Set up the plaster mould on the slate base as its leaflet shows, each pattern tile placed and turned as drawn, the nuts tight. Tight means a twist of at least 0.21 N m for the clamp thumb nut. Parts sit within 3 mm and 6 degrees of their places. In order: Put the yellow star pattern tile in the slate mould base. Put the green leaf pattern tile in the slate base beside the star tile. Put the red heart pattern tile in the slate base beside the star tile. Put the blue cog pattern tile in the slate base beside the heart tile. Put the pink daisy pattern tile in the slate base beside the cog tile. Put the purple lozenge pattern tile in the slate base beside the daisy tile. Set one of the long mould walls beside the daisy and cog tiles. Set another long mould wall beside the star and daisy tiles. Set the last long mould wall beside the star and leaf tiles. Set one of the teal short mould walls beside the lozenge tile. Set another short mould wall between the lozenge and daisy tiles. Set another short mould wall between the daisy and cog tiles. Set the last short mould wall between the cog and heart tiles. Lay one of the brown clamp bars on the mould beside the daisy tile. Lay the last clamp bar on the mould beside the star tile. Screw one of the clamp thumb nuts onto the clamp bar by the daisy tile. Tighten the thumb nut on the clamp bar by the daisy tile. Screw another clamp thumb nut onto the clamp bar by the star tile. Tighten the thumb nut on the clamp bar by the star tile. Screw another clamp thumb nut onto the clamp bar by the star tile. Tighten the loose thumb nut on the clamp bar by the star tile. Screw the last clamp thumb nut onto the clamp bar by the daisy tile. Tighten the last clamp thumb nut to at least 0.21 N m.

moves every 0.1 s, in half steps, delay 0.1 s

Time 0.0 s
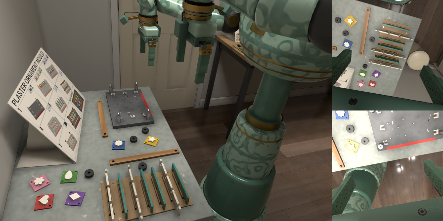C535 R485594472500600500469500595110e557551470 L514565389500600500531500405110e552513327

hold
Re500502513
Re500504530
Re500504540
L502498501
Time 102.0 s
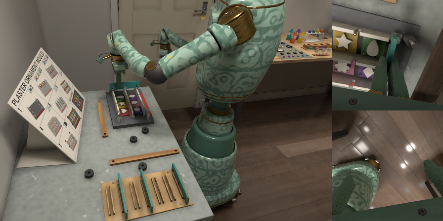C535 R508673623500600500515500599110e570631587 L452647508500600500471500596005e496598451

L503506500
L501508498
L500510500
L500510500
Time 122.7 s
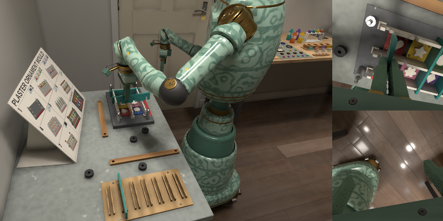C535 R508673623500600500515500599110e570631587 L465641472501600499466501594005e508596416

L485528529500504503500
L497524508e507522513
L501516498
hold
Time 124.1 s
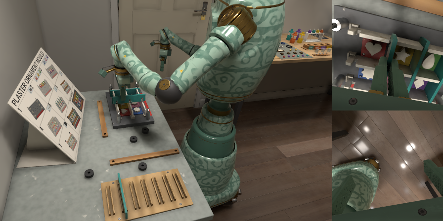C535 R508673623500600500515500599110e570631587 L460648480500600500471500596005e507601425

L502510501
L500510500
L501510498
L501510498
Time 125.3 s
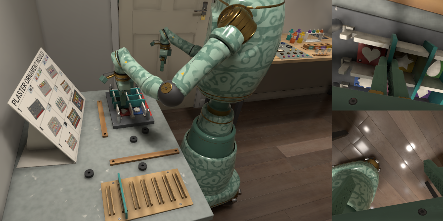C535 R508673623500600500515500599110e570631587 L460655480499600500471500596005e509604426

L500510500
L502510501
L502508501
hold
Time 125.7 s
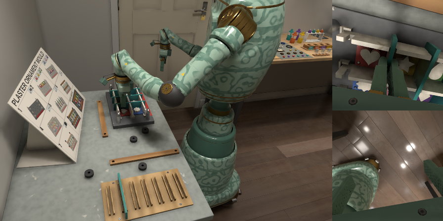C535 R508673623500600500515500599110e570631587 L460657480499600500470500596005e510605427

hold
L500500500
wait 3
L500500500500500500513
hold
hold
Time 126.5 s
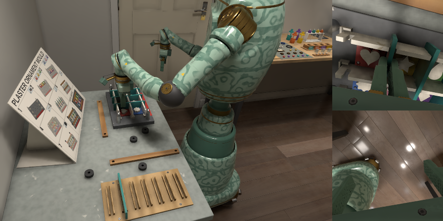C535 R508673623500600500515500599110e570631587 L460657480499600500471500596006e510605427

hold
hold
L501488498
L501472498
L504446485500496500503
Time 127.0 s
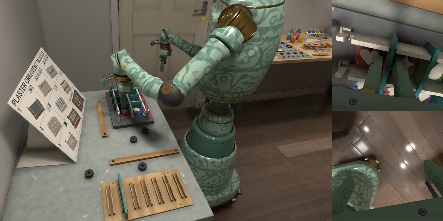C535 R508673623500600500515500599110e570631587 L460656480499600500471500596018e510605426

L505426464500492500500
L508434430500480500500
L513458401500468497500
L515480385500458497500
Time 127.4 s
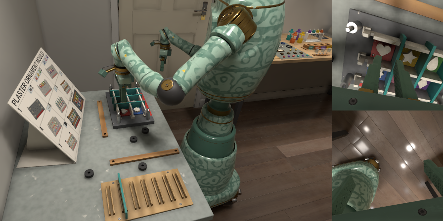C535 R508673623500600500515500599110e570631587 L461643472498600500463499593021e509598417

L516494381501454498500e555470421
L516500381500454500500e560470428
L514500380498454499500
L516498381498454499500
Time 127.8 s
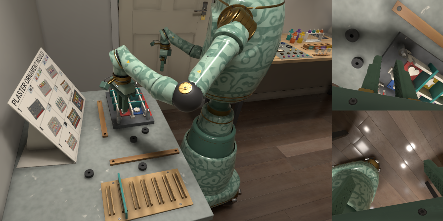C535 R508673623500600500515500599110e570631587 L465641447499600501435499576021e521590400

L516498381498452499500
L514498383500454500500
L514500380500454500500
L516500381500454500500
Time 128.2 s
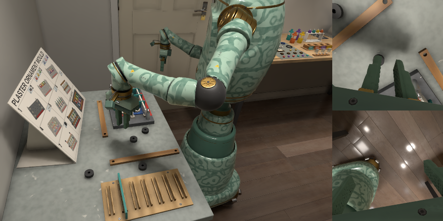C535 R508673623500600500515500599110e570631587 L468641421499600500413499549021e532579388

L516498381498454499500
L514498383498454499500
L514498383500454500500
L516500384500454500500
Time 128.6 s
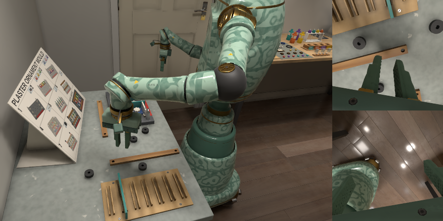C535 R508673623500600500515500599110e570631587 L471641395500600500401500516021e540566382

L516500381498454499500
L515512388498460499500
L512526396500466500500
L510544424498476499500
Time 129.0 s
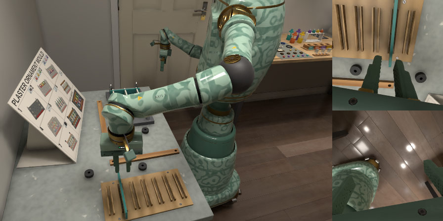C535 R508673623500600500515500599110e570631587 L475642370500600501401500483021e541562381

L507554458497488500500
L503548482
L501534496
L499518502
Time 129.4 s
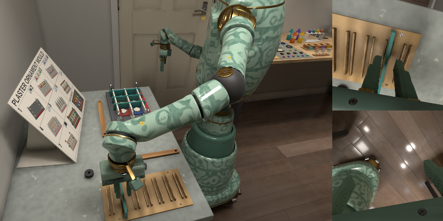C535 R508673623500600500515500599110e570631587 L476652358500600500404500471021e539571383

L499506502500500500500
hold
hold
hold
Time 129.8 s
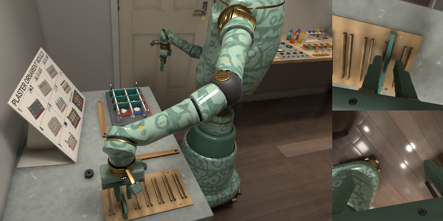C535 R508673623500600500515500599110e570631587 L476654358500600500404500471021e539573384

L502506501
L502514501
L500522500
L500526500
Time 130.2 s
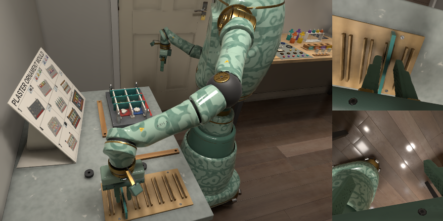C535 R508673623500600500515500599110e570631587 L476657359500600500404500472021e538574384

L502522501
L502512501
L502504501
L500500500500500500479
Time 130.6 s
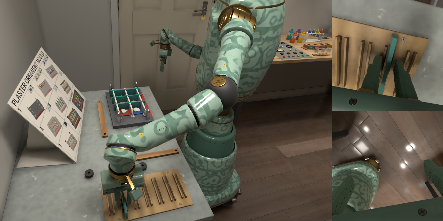C535 R508673623500600500515500599110e570631587 L476661359500600500404500471021e537578386

hold
hold
hold
L500496500
L500484500
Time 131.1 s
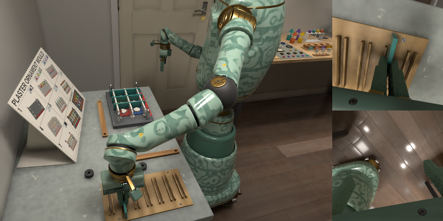C535 R508673623500600500515500599110e570631587 L476661359500600500404500471005e537578386

L502464501
L500434510500506500500
L497410523500516500500
L496412555500530500500
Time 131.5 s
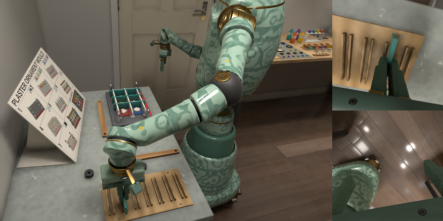C535 R508673623500600500515500599110e570631587 L476653359500600500404500473005e539571383

L493432585501540498500
L491462607503548500500
L490486616503550500500
L490498618501552498500
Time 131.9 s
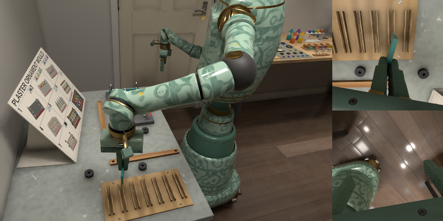C535 R508673623500600500515500599110e570631587 L474638376500600499400500501005e542558381

L487498619503552500500
L488498621503552500500
L489500620500550500500
L489500620500550500500
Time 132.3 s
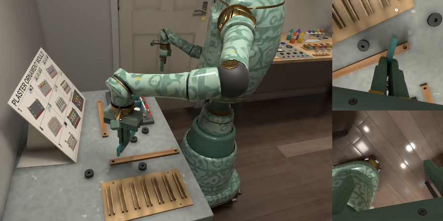C535 R508673623500600500515500599110e570631587 L472638401500600500408500539005e540567382

L488500617503550500500
L488500617503550500500
L488500617500550500500
L488498617500550500500
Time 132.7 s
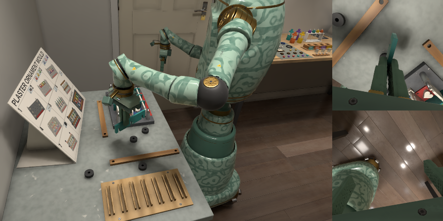C535 R508673623500600500515500599110e570631587 L469638427500600500429500570005e531581390

L488500617502548501500
L489506613502544501500
L491512607502538501500
L493524585502524501500
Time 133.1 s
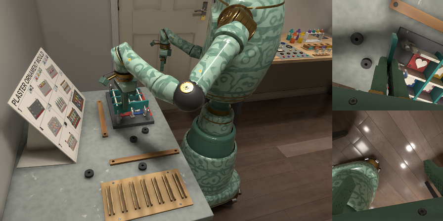C535 R508673623500600500515500599110e570631587 L466639453500600500459500591005e518591403

L495534559500512500500
L498534529500504500500e500530530
L501524508502502501500
L501512498
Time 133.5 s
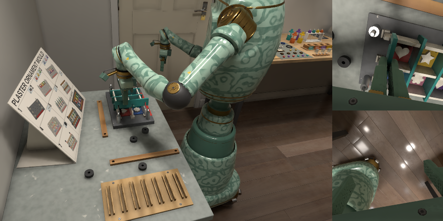C535 R508673623500600500515500599110e570631587 L464645466500600499470501596005e513598413

L501504498
hold
hold
hold
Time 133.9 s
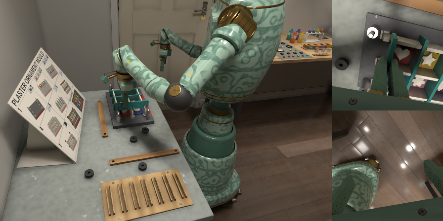C535 R508673623500600500515500599110e570631587 L465647466500600500471500596005e514600413

hold
L502502501499500502500
L502506501
L502510501
L501510498
L501508498
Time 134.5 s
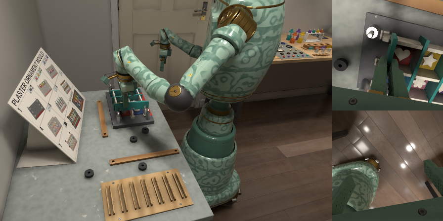C535 R508673623500600500515500599110e570631587 L465648466499600499471500596005e514600414

L500508500
L500510500
L500510500
L500510500
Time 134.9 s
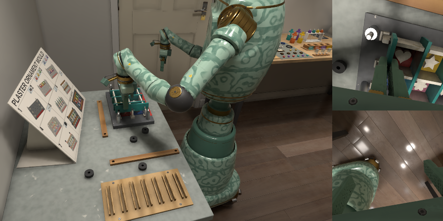C535 R508673623500600500515500599110e570631587 L465651466499600499471500596005e515601414

L502510501
L502508501
L500508500
L500510500
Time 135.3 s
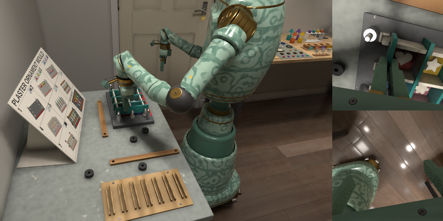C535 R508673623500600500515500599110e570631587 L465653466499600499471500596005e516602415

L500510500
L501508498
L501508498
L500510500
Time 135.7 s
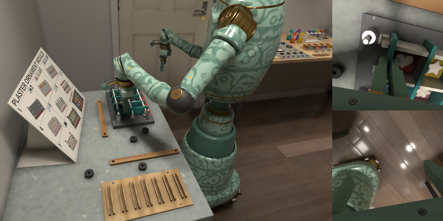C535 R508673623500600500515500599110e570631587 L465655466499600500471500596005e516603415

L502510501
L500508500
L500504500
hold
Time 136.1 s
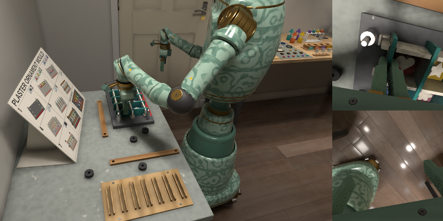C535 R508673623500600500515500599110e570631587 L465657466500600500471500596005e517604416

hold
L500500500500500500500
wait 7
L500500500500500500513
hold
hold
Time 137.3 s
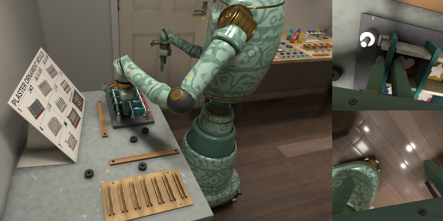C535 R508673623500600500515500599110e570631587 L465657466500600500471500596018e517604416

hold
L500496500
L501484498
L501468496500500503516
L502444481
